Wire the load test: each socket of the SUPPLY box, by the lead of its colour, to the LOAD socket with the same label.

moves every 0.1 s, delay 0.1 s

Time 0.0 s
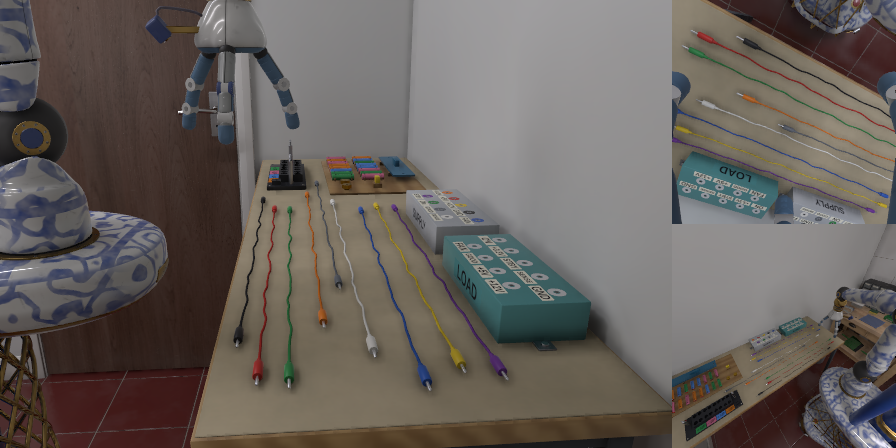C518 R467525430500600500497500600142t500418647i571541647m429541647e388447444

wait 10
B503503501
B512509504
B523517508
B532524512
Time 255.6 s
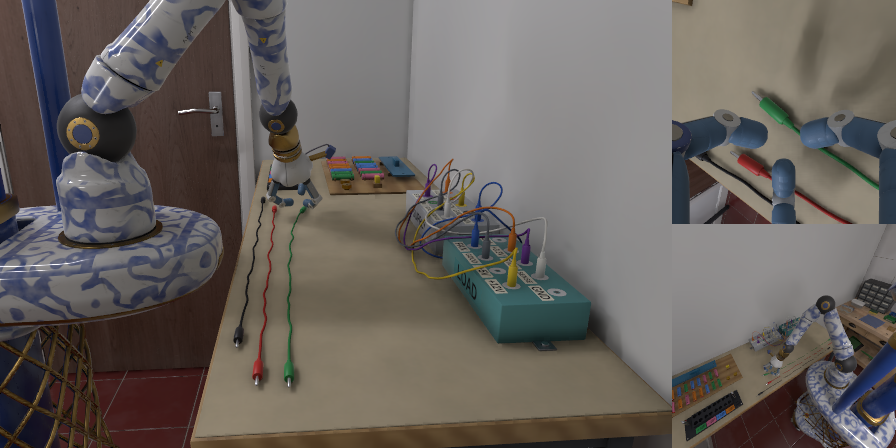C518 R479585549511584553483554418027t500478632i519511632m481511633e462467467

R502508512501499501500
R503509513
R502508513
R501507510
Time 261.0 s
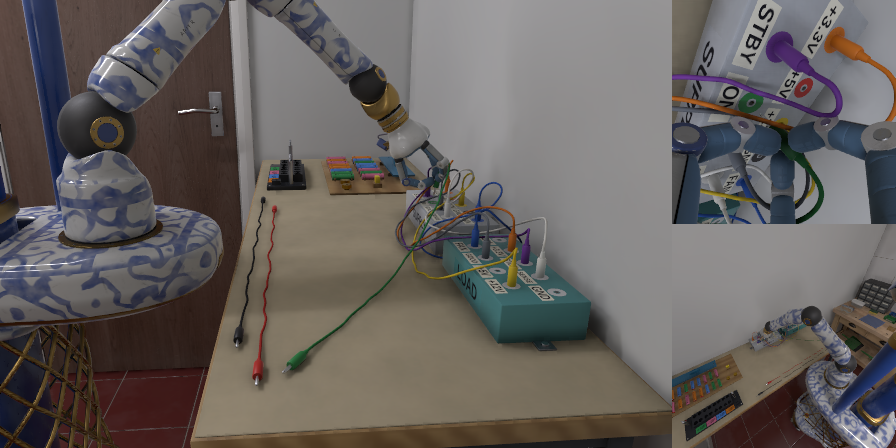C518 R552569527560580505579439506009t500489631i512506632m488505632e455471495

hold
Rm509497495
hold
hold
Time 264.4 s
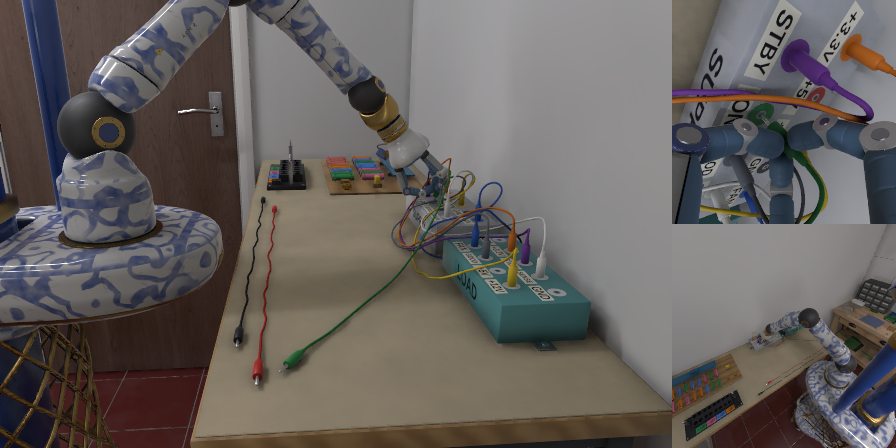C518 R553572527561579506579439507007t500491630i512505633m488504633e456473498

R498499501499500511500
R498498500499500514500
R497498501499500514500
R497499501499500514500t500501500i492497495m508498495
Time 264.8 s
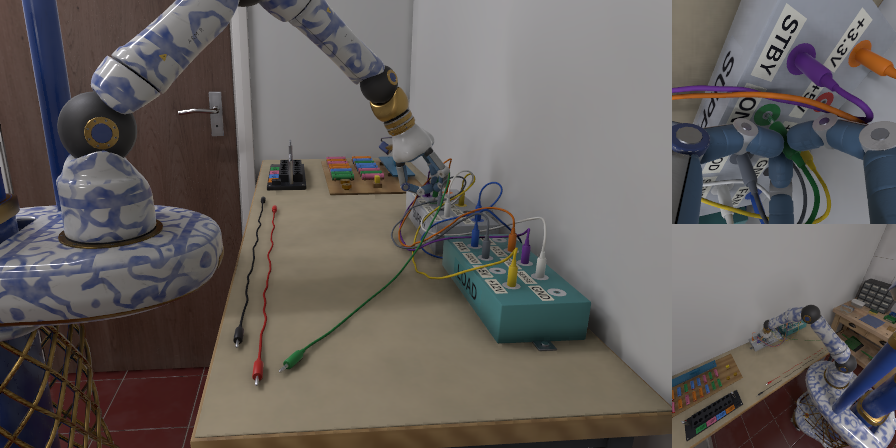C518 R551572527548588504587452507007t500491630i512505633m488504633e461473490

R498499501500500513500i491497495m509498495
R499500501500500509500t500502499i490497494m510497494
R499500500t500502499
hold
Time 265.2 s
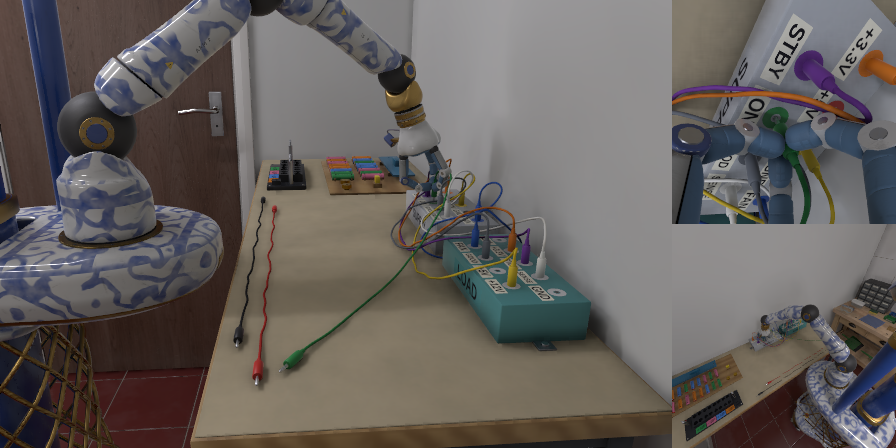C518 R550572527534594503594466508006t500492630i512504633m488504633e467477486

R500499500m511497493
Ri490497494
hold
R500500500
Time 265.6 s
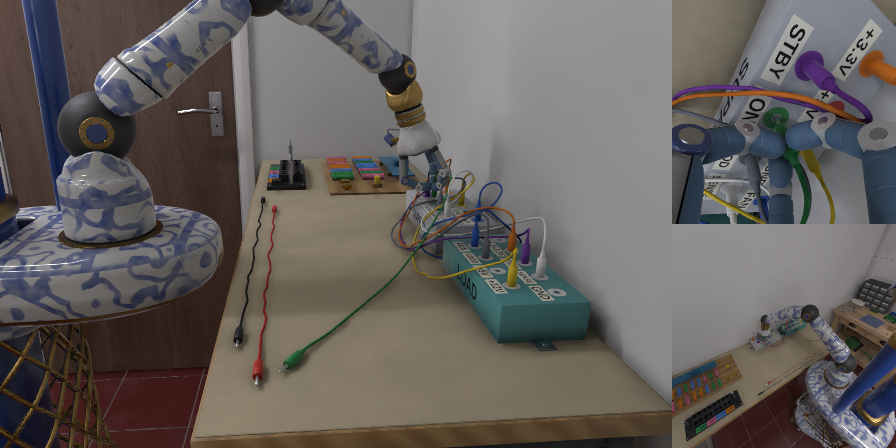C518 R550572527534594503594466508006t500492630i512504633m488504634e467477486

hold
hold
Rt500503499i488497493m513496492
Rt500505497i485495490m516494489
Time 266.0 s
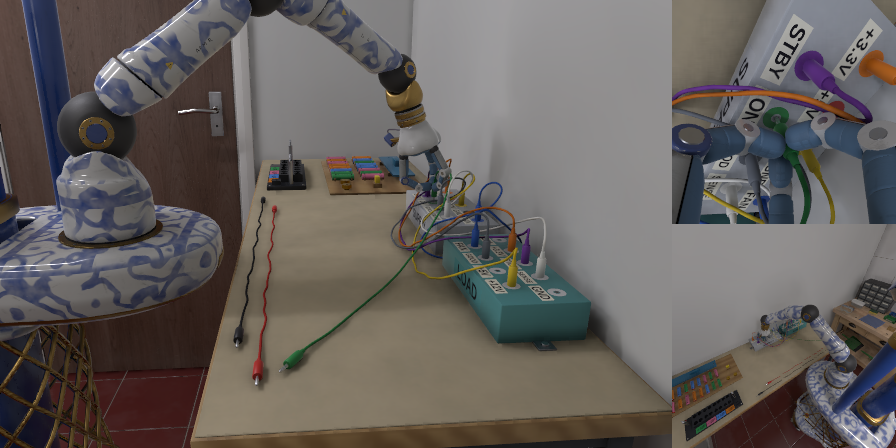C518 R550572527534594503594466508006t500492630i512503633m488504634e467477486

R500502500i485494489
R500503500t500506497m517493488
R500504500i484494489
R500505500t500505497
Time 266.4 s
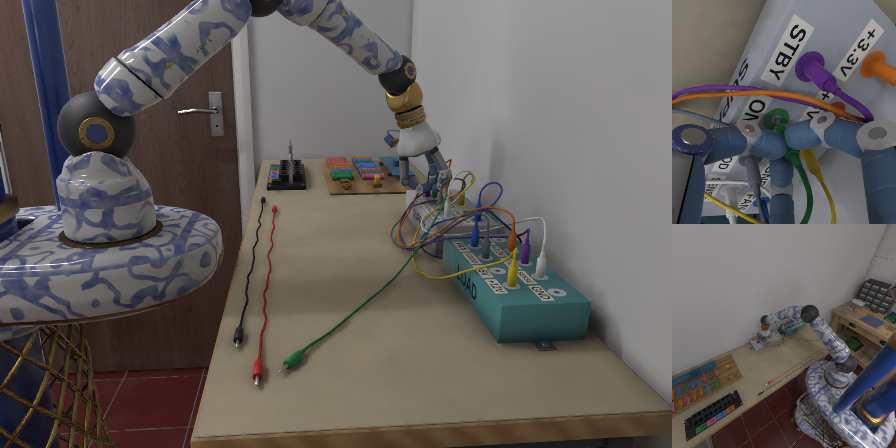C518 R550573527534594503594466508005t500493630i512503633m488505634e468478486

R499505500
R500505500
hold
hold
